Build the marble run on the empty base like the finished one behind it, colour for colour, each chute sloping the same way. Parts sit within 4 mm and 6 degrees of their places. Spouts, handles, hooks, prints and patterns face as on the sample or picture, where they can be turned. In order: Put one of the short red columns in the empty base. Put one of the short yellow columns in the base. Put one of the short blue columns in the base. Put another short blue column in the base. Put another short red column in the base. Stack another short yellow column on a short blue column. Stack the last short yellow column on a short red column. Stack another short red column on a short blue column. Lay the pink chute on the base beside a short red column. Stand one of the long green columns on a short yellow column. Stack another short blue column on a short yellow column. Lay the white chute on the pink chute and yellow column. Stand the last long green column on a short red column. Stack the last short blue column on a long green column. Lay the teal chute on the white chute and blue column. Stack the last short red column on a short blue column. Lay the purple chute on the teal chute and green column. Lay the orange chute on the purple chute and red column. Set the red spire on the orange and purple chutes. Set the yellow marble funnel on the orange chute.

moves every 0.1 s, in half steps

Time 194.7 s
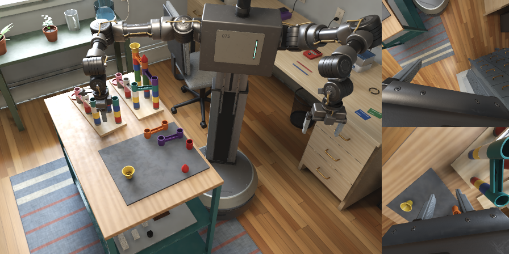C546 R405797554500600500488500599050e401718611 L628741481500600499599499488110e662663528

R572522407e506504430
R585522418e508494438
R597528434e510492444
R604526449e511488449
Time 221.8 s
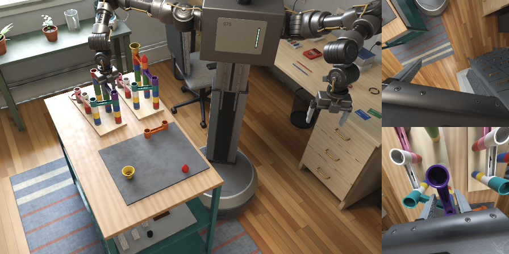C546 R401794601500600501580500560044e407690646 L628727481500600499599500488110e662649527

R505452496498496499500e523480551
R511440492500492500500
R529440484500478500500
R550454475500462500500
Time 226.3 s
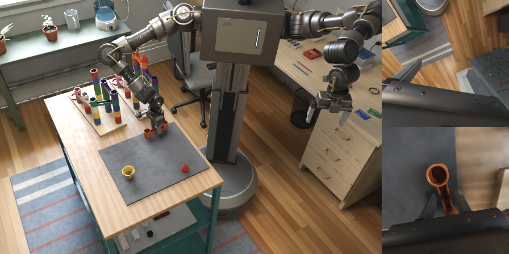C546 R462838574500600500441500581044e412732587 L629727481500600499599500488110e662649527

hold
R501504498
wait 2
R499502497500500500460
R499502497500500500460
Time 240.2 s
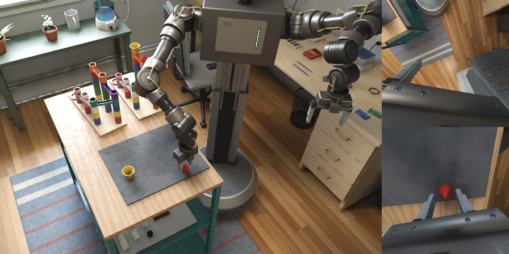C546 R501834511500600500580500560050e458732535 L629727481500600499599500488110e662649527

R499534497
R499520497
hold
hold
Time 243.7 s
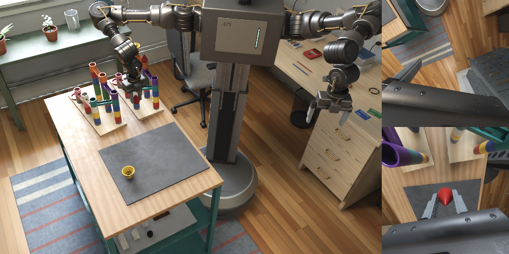C546 R436790582501600500580499560034e401701623 L628727481500600499599500488110e662649527

R416446564e532464665 Le524488522
R415444561e540446649
R414442558e545428631
R415442557e551416609
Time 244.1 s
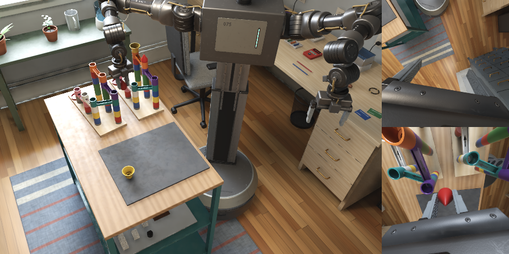C546 R420778595501600500580499560034e407692647 L628727481500600499599500488110e662649527

R413442556e554406597
R410446554e555398575
R412460550e552402555
R417474544e543428543
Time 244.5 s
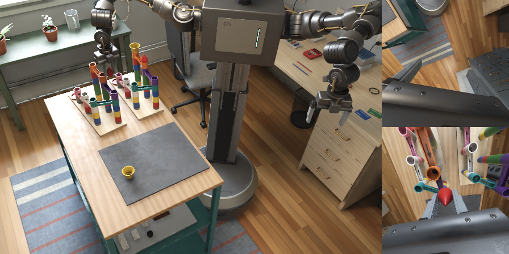C546 R403767607501600500580499560034e414675656 L629727481500600499599500488110e662649527

R437500532
R456522522
R479532509
R491526500
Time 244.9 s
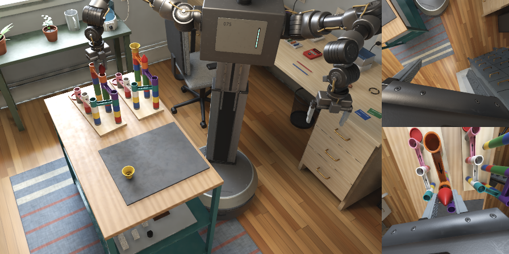C546 R393769612501600500580499560034e415673657 L628727481500600499599500488110e662649527

R500514496
hold
R501502498
hold
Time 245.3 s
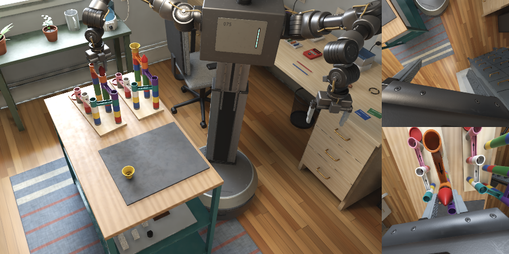C546 R393771612500600500580500560034e414674657 L629727481500600499599500488110e662649527

hold
hold
hold
R499498497
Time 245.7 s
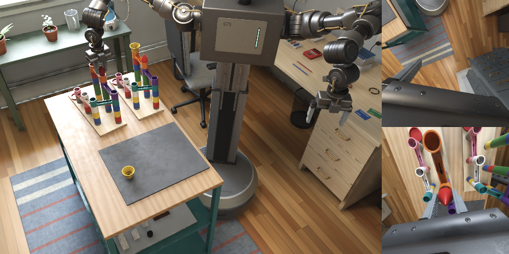C546 R393771612501600500580500560034e414674657 L628727481500600499599500488110e662649527

R499498497
hold
hold
hold
R497506496
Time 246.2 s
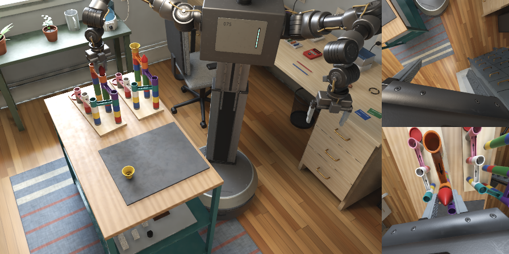C546 R393771612501600500580500560034e414674657 L629727481500600499599500488110e662649527

R498510495498498499500
R500514496
R499516497
R499520497
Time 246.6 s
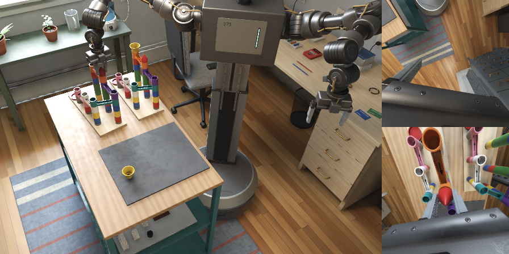C546 R393773612501600499580500561034e414675657 L629727481500600499599500488110e662649527

R498522499
R499526497
R497526496
R497524496
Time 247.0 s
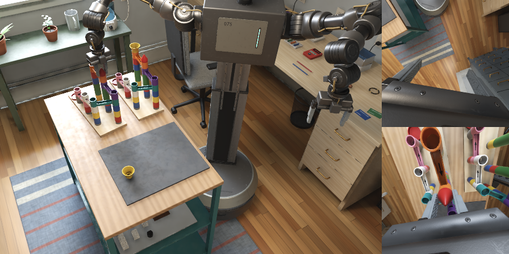C546 R393775612500600499580500560034e414676656 L629727481500600499599500488110e662649527

hold
R496516498
R496508498
R496506498
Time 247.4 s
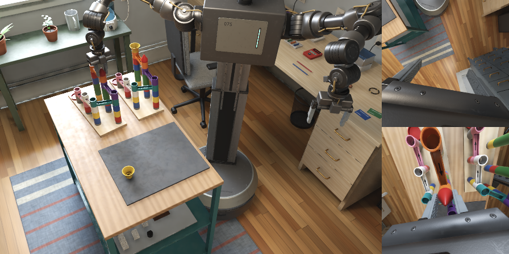C546 R393775612501600499580500560034e414675656 L629728481500600499599500488110e662649527

hold
hold
hold
hold
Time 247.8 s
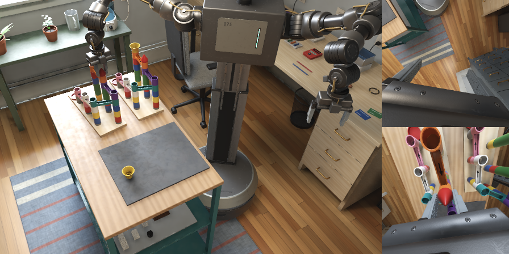C546 R393775612501600499580500561034e414675656 L629727481500600499599500488110e662649527

R497506496500500500514
hold
hold
hold
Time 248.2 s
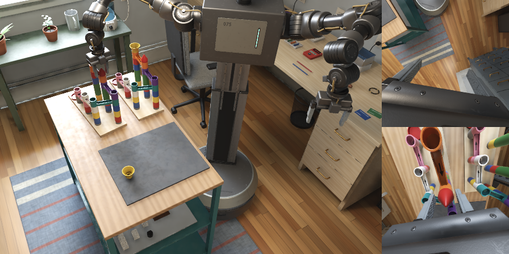C546 R393775612501600499580500561048e414676656 L628727481500600499599500488110e662649527

hold
hold
hold
R499488497502500501524
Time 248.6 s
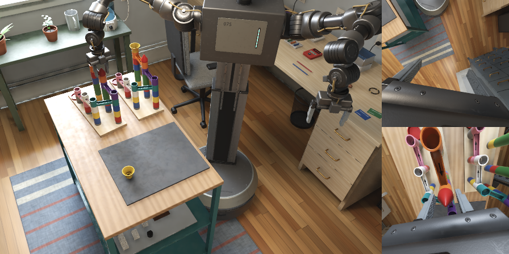C546 R393775612501600499580500561048e414675656 L629727481500600499599500488110e662649527

R499472497
R502454492
R511448483
R524464463502500501500
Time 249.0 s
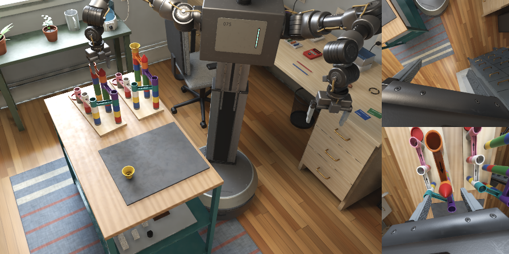C546 R394767611500600499580500560072e415672657 L628727481500600499599499488110e662649527

R537490443e499500497
R549526422e483524482
R553548410
R553564406
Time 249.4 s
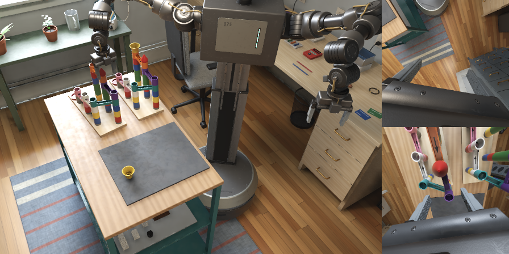C546 R403769598500600500580500560072e410677649 L629727481500600499599500488110e662649527

R550570407
R548570406
R547568405
R545564399
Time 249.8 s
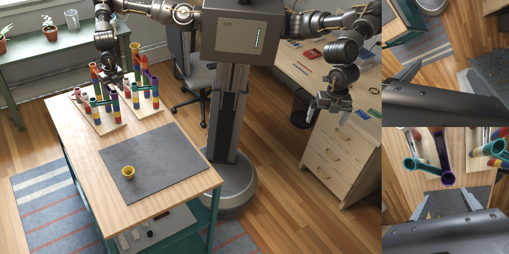C546 R413783580500600500580500560072e402691630 L629727481500600499599500488110e662649527

R542558396
R541550390
R540544388
R536538386
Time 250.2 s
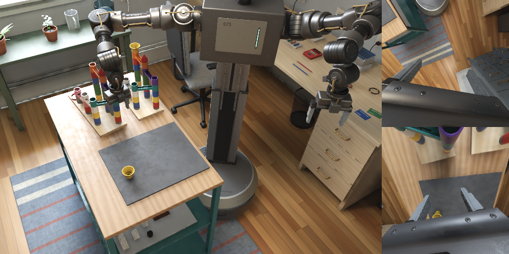C546 R421793559500600500580500560072e402708608 L628727481500600499599499488110e662649527

R536536383e516536411
R531536383500500500500e520512408
R530538380e523500410
R526546384e529502411
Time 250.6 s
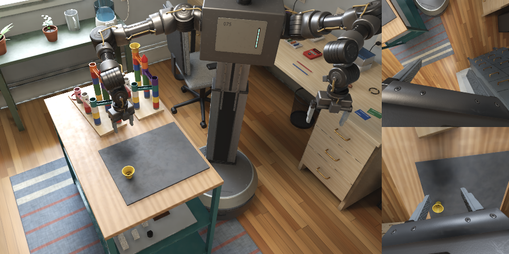C546 R428799536500600500580499560072e407715585 L629727481500600499599499488110e662649527

R522554387e534498416
R517562389e540510422
R515568392e547522425
R513578400
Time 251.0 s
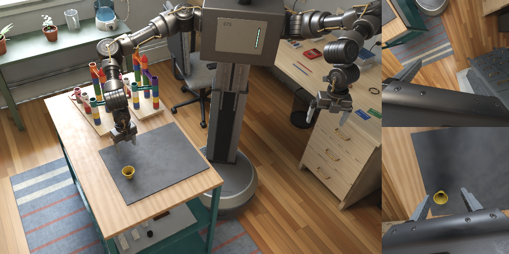C546 R432810515500600501580499560072e418719564 L629727481500600499599500488110e662649527

R510582410
R505580435
R502572458
R499556481
